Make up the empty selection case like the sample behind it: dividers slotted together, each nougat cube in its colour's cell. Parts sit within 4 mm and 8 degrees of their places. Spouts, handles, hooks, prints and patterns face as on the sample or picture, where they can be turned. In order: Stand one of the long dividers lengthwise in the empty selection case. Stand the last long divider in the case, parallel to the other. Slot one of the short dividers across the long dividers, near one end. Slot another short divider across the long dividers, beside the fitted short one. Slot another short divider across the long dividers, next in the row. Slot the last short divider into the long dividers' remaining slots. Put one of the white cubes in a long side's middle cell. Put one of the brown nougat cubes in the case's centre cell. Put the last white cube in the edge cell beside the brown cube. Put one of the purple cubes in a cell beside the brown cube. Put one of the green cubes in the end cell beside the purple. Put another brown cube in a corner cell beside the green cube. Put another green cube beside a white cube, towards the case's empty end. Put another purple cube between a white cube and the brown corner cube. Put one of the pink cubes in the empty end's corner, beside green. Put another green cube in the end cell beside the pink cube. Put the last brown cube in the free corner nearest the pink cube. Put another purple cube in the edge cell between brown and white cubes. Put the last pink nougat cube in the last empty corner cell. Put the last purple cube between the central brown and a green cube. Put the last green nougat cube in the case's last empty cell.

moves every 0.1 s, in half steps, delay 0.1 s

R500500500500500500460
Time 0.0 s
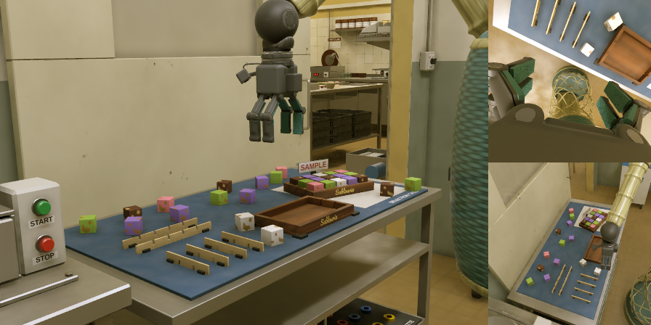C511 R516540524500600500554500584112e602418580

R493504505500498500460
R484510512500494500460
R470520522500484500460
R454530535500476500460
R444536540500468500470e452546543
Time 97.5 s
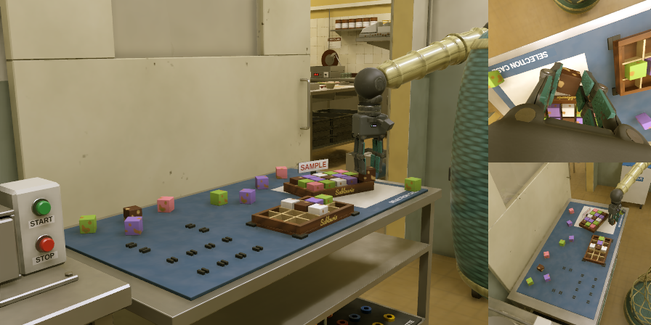C511 R583576620500600501405501470036e689485667

R419502414497440501500e359444488
R427506420497452501500e370460485
R443510438499468502500e396462478
R458512455499480502500e424470477
R476510473499490502500
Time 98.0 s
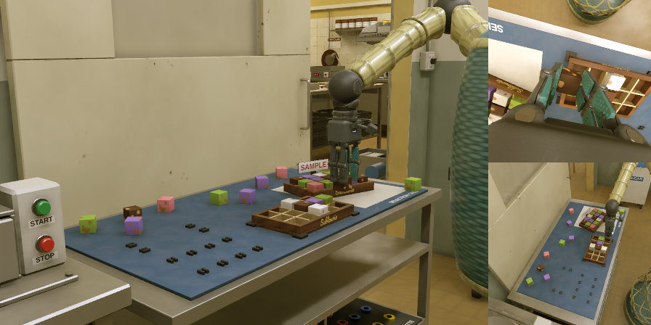C511 R563577598501600501430501428036e651469662

R490510490
R496506498
hold
hold
hold
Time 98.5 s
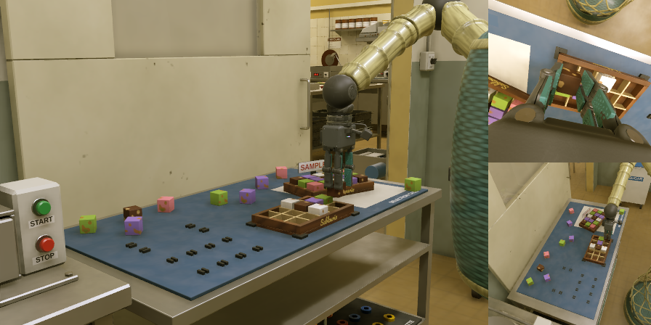C511 R560579594500600500434500425036e645468660

hold
R500500500
hold
R503510499
R505524498
R503538499
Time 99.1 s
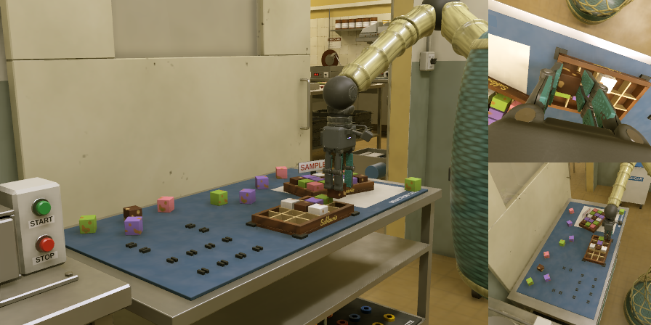C511 R560581594500600500433500425036e645468661

R501546498
R501540498
R500524500500500500516e489518508
R500510500e496514507
R500504500e499502502
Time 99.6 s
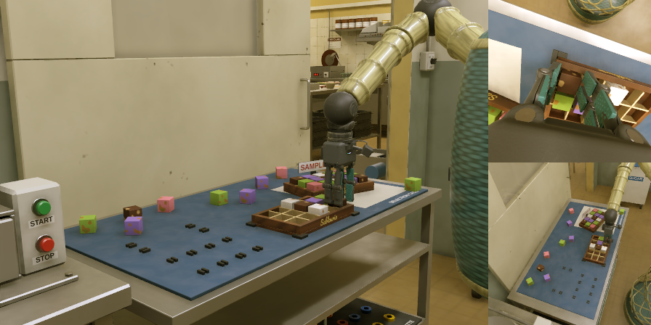C511 R561590594500600500433500425051e640472662

hold
hold
hold
R501486498
R505472503
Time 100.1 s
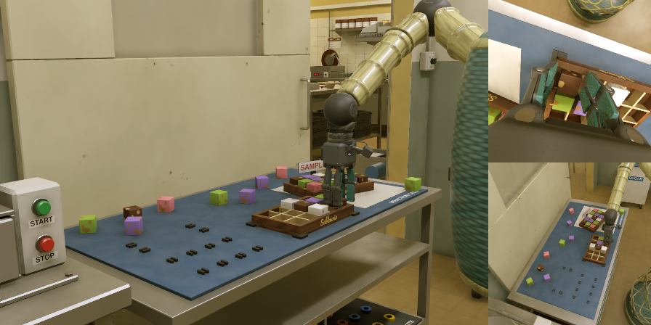C511 R561590594500600500433500425052e639472662

R527464521500502500500
R551464545e604512517
R573474566500502500500e639534524
R586488576500504500500e654550521
R585494575e654562514
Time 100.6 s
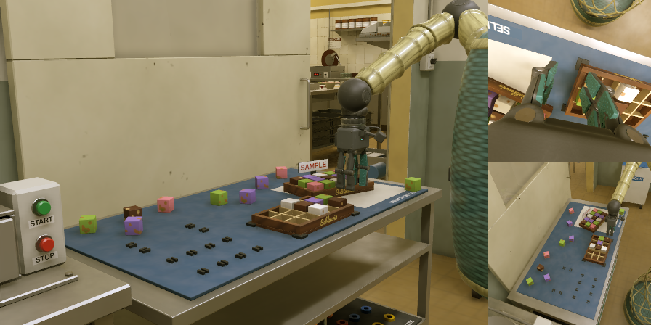C511 R573582606499600500432499427052e661474665

R582498571501504498500e646574508
R576502566e633582501
R569502562501504498500e619590493
R564500559e613600488
R561500555
